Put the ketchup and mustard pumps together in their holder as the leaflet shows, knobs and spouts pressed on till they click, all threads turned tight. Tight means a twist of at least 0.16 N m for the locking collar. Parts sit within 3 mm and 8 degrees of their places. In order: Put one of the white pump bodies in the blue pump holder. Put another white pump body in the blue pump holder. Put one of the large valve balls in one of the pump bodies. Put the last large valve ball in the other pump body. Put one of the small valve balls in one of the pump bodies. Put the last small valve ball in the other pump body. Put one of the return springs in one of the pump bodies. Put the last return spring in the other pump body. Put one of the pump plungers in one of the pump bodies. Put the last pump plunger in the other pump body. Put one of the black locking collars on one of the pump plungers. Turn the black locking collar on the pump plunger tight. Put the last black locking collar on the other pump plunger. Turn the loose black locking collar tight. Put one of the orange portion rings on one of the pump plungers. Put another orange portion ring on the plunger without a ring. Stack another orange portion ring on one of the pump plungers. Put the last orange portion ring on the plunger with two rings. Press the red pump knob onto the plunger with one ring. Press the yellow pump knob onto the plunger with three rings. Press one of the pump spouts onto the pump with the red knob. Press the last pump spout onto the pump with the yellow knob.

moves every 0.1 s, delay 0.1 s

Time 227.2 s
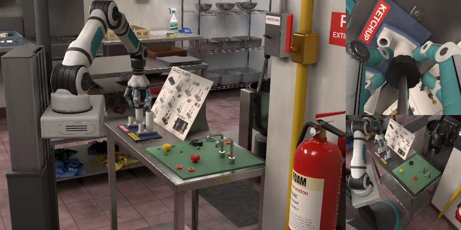C517 R461658837500600500594500534054t500465646i533489646m521528646r479529647l466489647e434542754

R499498499500447500500
R499499499500447500500
R500500499500447500500
R500499499500447500500
R500499499500447500500
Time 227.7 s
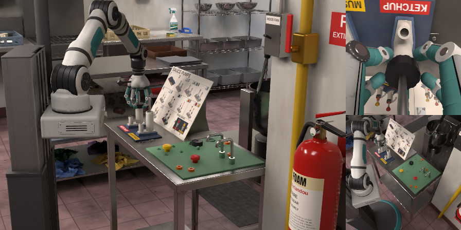C517 R462658837500600500525500597054t500465646i533489646m521528646r479529647l466489647e434542754

R499499499500447500500
R499499498500447500500
R499498499500447500500
R500499499500447500500
R500499499500447500500
